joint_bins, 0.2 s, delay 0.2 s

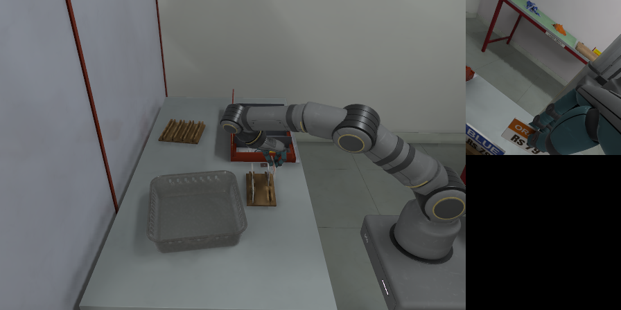R joints 6 49 -27 62 -8 105 154, 425 -234 110, -7 -20 -98, -100 1 7, 0, tips 13 33 105, 21 43 106, 6 45 106. Torso joints 533. Base. Camera 533 659 731, 1 -83 -55, -100 -2 0

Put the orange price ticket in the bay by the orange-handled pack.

127 128 128 128 128 128 128 0 129 129 128 128 128 128 127 127 128 128 117 85 128
